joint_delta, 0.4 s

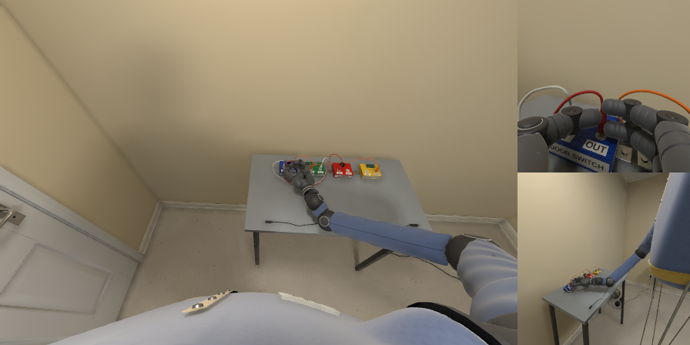R joints 33 41 -85 92 44 -17 139, 836 -141 64, 94 31 -13, 31 -95 1, 1, tips 0 -14 160, 15 7 161, -15 11 161. Torso joints 877. Base. Camera 129 -2 905, 60 4 -80, 6 -100 0

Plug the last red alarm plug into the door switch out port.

R493493501481501512505499t500526480i500477484m500477485 B500500500
